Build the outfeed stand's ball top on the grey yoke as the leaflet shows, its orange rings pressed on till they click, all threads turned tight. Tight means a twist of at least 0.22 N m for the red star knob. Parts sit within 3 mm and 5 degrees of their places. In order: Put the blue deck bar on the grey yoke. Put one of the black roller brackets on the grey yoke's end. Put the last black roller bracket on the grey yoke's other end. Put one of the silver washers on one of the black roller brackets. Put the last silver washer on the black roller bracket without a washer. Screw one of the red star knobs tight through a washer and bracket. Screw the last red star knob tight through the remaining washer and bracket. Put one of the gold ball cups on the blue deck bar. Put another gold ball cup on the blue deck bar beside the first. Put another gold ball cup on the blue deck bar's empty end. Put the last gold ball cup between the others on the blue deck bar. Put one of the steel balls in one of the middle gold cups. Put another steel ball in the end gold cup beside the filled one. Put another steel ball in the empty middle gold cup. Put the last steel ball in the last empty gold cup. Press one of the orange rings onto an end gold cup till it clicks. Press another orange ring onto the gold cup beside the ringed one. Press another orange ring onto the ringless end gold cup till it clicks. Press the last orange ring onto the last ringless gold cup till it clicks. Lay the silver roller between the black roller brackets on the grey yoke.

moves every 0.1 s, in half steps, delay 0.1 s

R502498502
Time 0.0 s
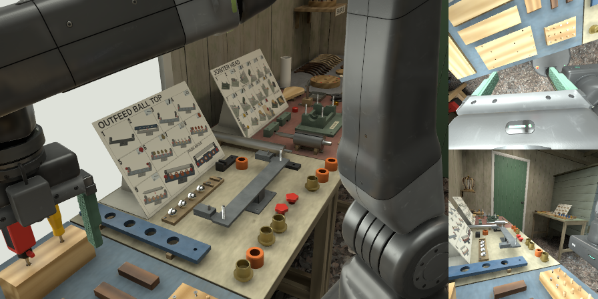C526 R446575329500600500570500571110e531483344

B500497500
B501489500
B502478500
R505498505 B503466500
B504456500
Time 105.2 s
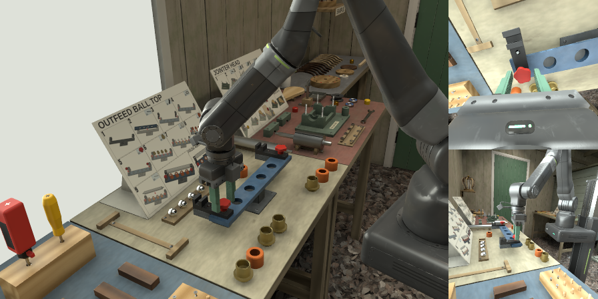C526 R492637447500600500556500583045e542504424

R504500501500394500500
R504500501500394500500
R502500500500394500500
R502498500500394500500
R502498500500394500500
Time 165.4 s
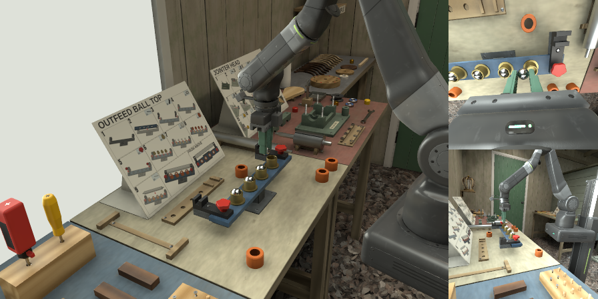C526 R525629505500600499552501586024e560500456

R509520504
R502516498
R500516498
R502512498
hold
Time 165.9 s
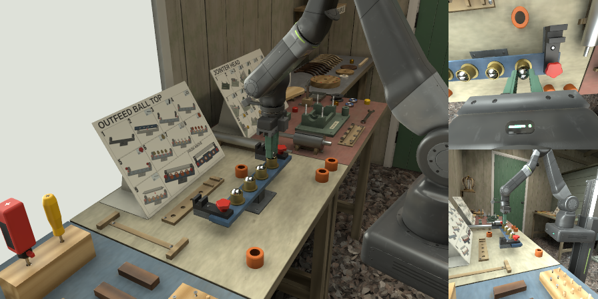C526 R529635507500600499552500586024e559502459

hold
hold
R500500498500500500511
hold
hold
hold
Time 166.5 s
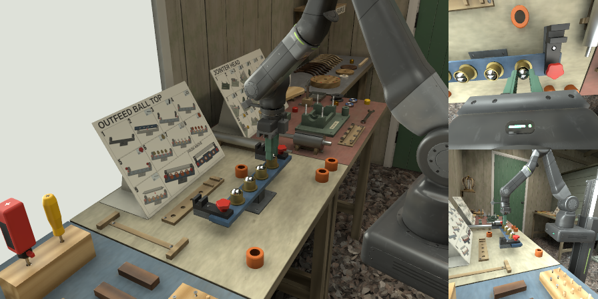C526 R529636507500600499552500586024e558503460

hold
hold
R498490502
R493474507502498500500
R474474517502494500519
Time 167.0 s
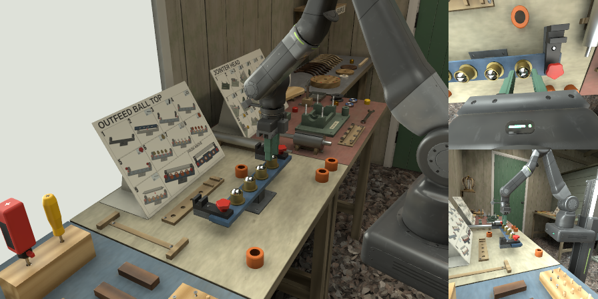C526 R529635507500600499552500586035e559503460

R449492531500488500500
R430516543498484500500
R423530550500482500500
R430542543500484500500
R447554530502488502500
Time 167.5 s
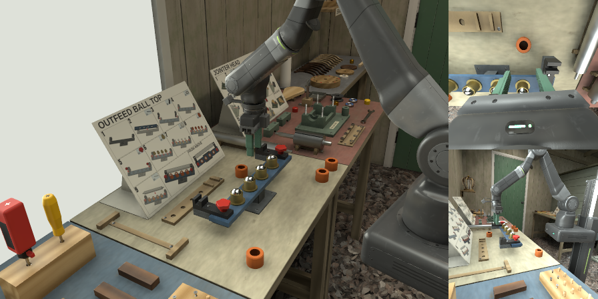C526 R514636516500600499542500591054e551510464

R470556518502494502500
R488548508
R500532502
R502514498
hold
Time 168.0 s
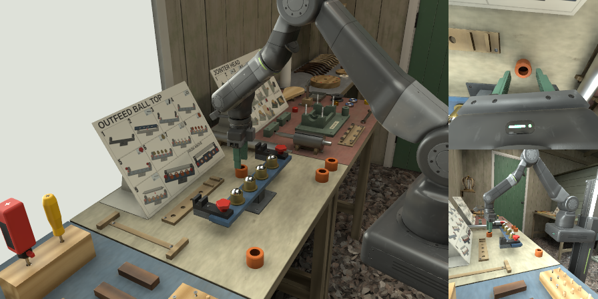C526 R506649521500600500536500593054e543522470

hold
R502512498
R502528498
R500534498
R500528500
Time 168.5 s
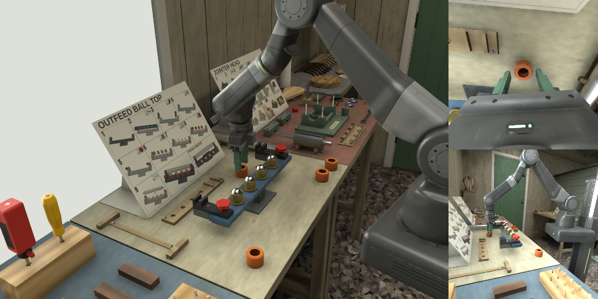C526 R506652521500600500537500593054e541524471

R502516498
hold
hold
R500498500500500500476
hold
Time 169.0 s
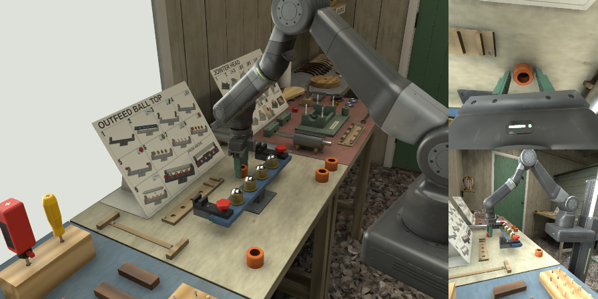C526 R506656521500600500537500593054e540526472

hold
R502498498
hold
hold
R500494498
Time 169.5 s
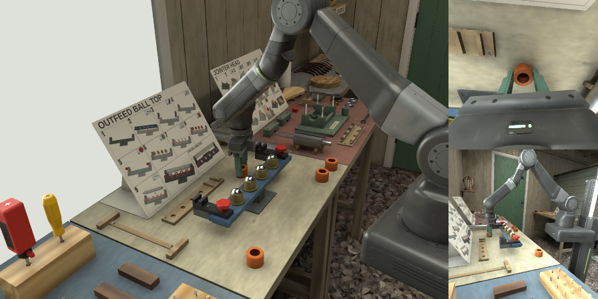C526 R506656521500600500537500593039e540526472

R502476498
R505454497
R509430494
R516414491500502500500
R528410483500506500500
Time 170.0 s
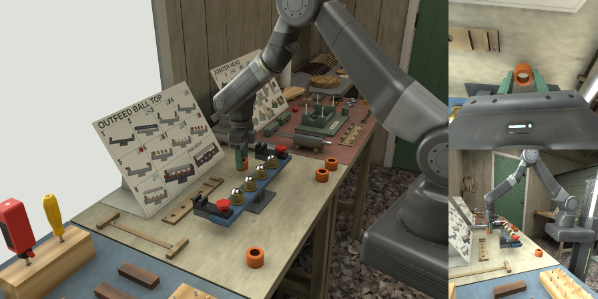C526 R507647520500600500537500593039e544520469

R542418472498510500500
R558434463500514500500
R570454455500516500500
R570474455498514498500
R561490461498512498500
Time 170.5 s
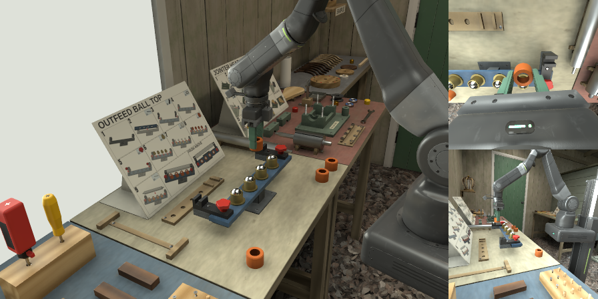C526 R520628512499600500546500589039e558503459

R540508475500508500500
R521520488500504500500
hold
R502504498
hold
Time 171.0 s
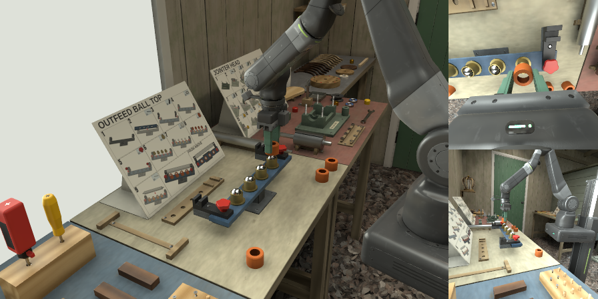C526 R529630507500600500552500586039e562500457

hold
R500504498
R500510498
R502514498
R502518498
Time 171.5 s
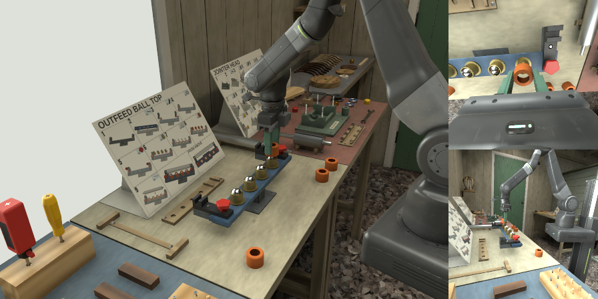C526 R529631507500600500552500586039e561500458

R500520498
R500522498
R502524498
R502526498
R502522498
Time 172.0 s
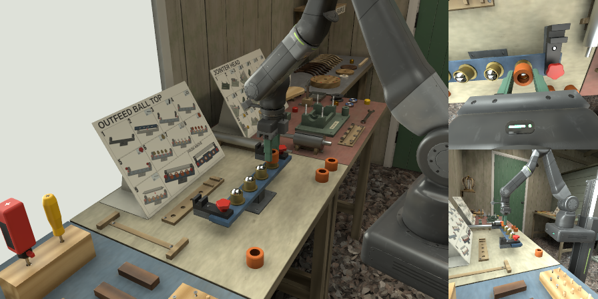C526 R529637506500600500551500586039e558503460

R500514498
R500510498
R502514500
R502518500
R502522498
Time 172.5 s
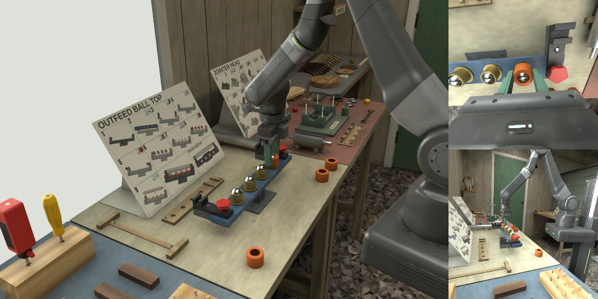C526 R529640506500600500551500586039e556505462

hold
R502520498
R502512498
R502504498
R502496498
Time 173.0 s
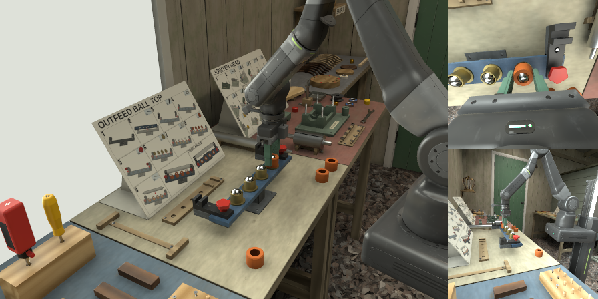C526 R529640507500600500551500586039e556505462

R502488498
R502486498
hold
hold
hold
R502506498
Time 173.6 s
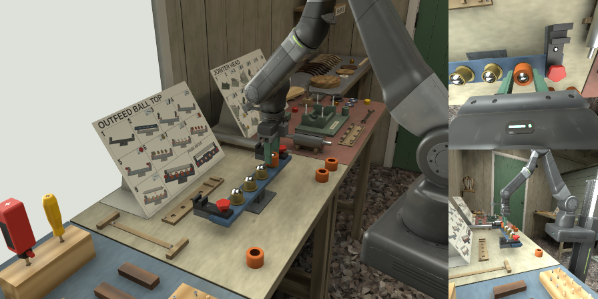C526 R529638507500600500551500586039e557504461

R502512498500500500513
hold
R500502498
hold
hold
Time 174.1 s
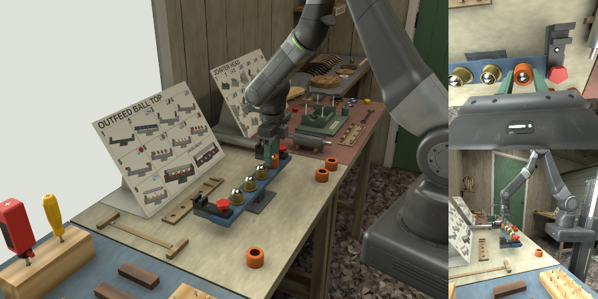C526 R529640507500600500551500586046e556505462

hold
R502494498
R502476498
R502456498
R508444500
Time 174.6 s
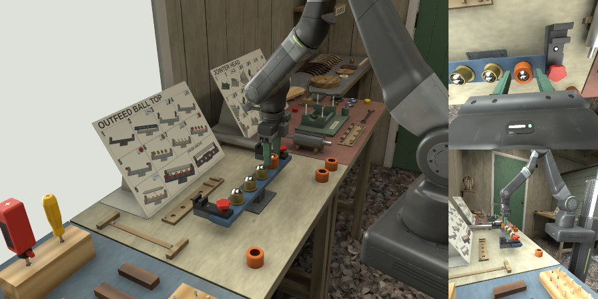C526 R529637506500600500551500586052e557504461

R520446500
R546468503
R569492504
R585518505
R591534506
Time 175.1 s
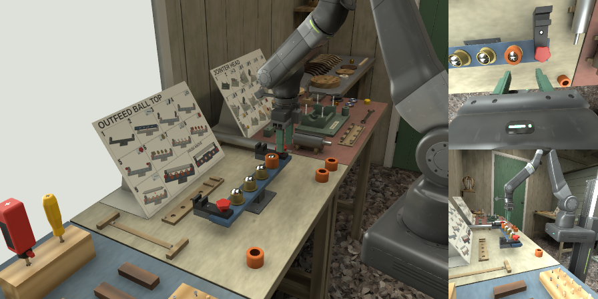C526 R540629507500600500551500586052e567497457

R591544506
R587546505
R579550504
R569552502
R549548502
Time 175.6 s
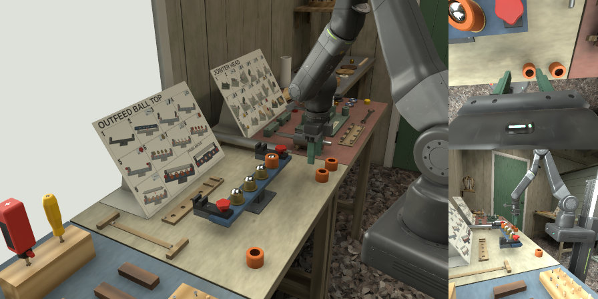C526 R563642509499600499551501586052e572500467

R529540500
R511522498
hold
hold
hold
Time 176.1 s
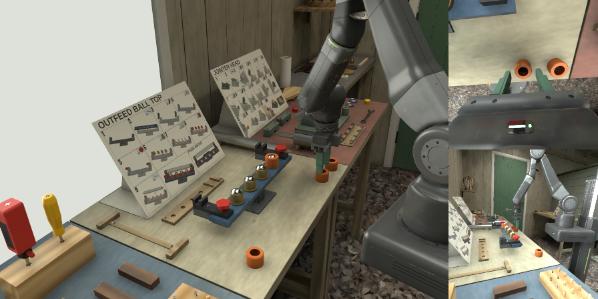C526 R569649509500600500551500586052e572505474

hold
hold
hold
R500500498
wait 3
R501512496
R503526496
R502532498
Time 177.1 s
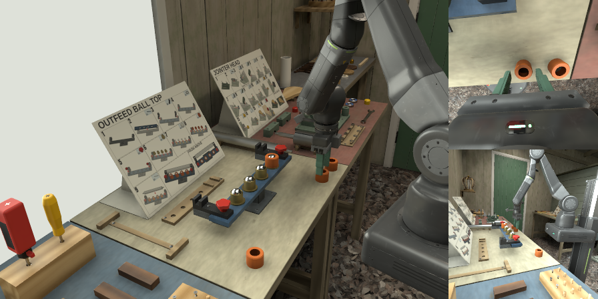C526 R569651509500600500551500586052e571506475

R500528498
R500516498
hold
hold
R500498498500500500477
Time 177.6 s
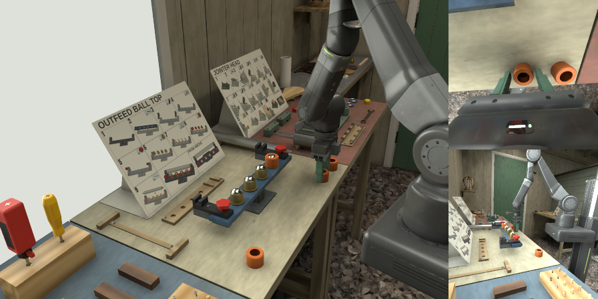C526 R569656509500600500551500586052e569510479

hold
hold
hold
hold
hold
R500494498
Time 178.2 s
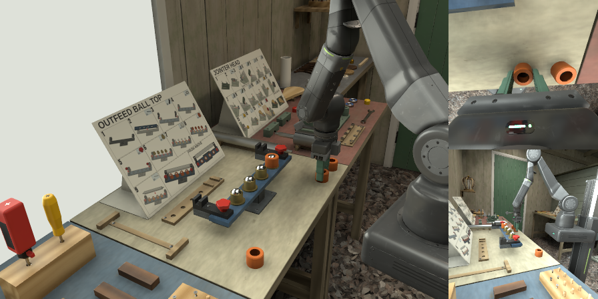C526 R569656509500600499551501586040e569510479

R498474498
R493450496
R476428489
R457418481
R438424475
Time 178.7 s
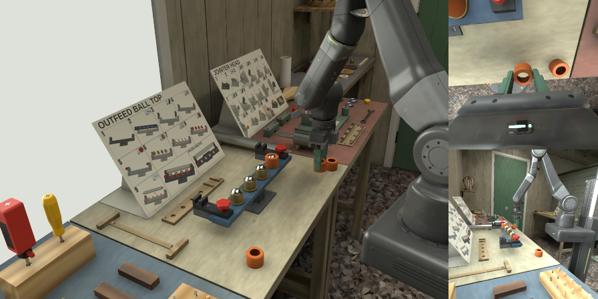C526 R565644508500600500552500586040e572503471

R422436470
R411452468
R407464465
R405472465
R407476465
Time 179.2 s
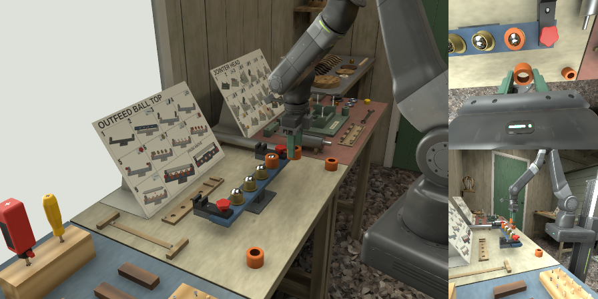C526 R542630500500600500552500586040e569495455

R409484465
R417494467
R438508475
R460516486
R483512493
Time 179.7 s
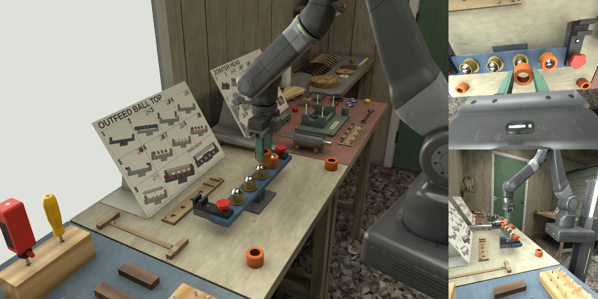C526 R521629492501600500552500586040e560497448

hold
hold
R502500500
hold
R502504500
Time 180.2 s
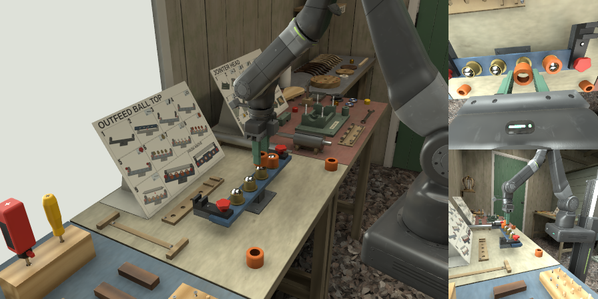C526 R519630491500600499552500586040e558498448

R504510501
R504514499
R504516499
R502518498
R502520498
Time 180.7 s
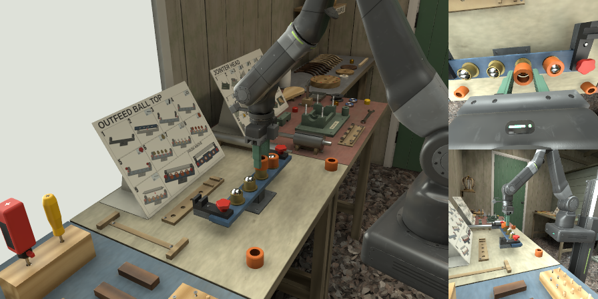C526 R520634491500600499552500586040e556500450

R502524498
R500526500
R500520500
R502514498
R502510498
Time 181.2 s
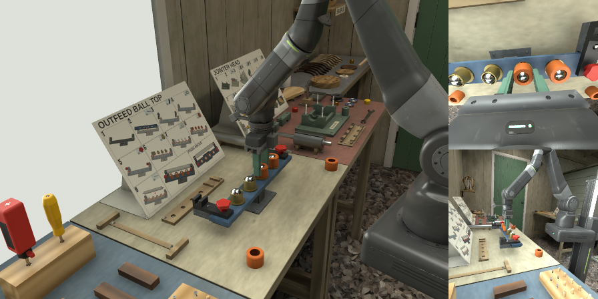C526 R519639491500600499551500586040e552503452

R502514498
R502518498
R502522498
hold
hold
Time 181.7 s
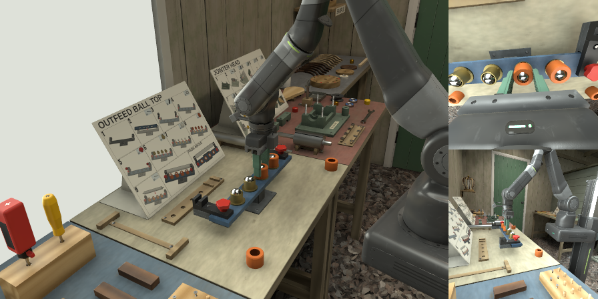C526 R519640491500600500551500586040e551504452

R502512498
R502504498
R502496498
R502488498500502500500
hold
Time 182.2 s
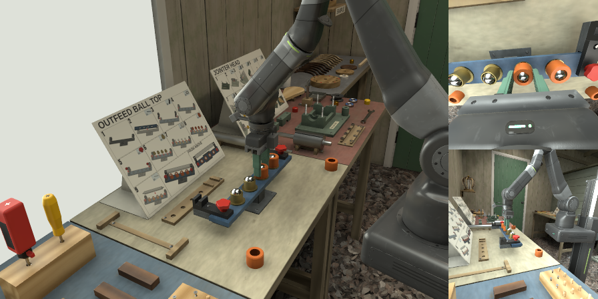C526 R520640491500600500552500586040e552504452

R502492498
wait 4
R502498500
hold
hold
hold
R502506498
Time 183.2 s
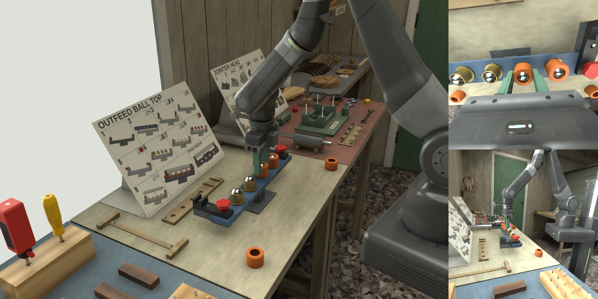C526 R520638491500600500552500585040e553503451

R502512498500500500512
hold
hold
hold
hold
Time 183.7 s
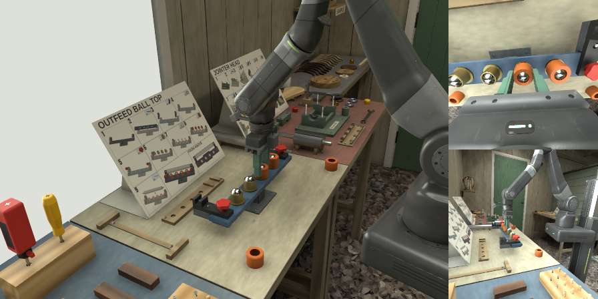C526 R520640491500600500552500585046e552504452

R502500500
R502496500
R502474498
R501452496
R501442486
R498444471500500500503
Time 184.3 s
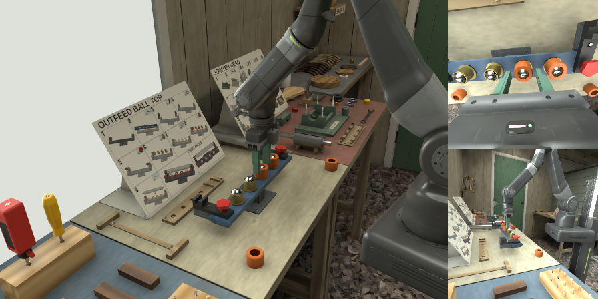C526 R520635491500600500552500585052e555501450

R492462439
R487486412
R486506397
R487518393
R487524393
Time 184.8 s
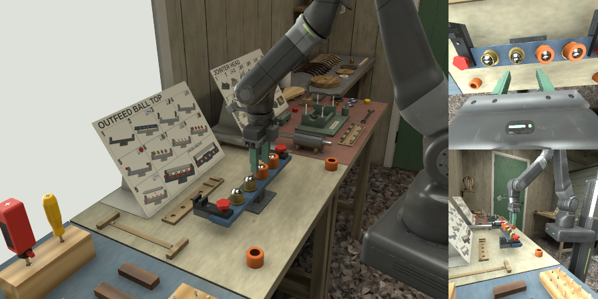C526 R517628473500600500552500585055e559495437

R486528395
R486530397
R486532397
R488532400
R489534402
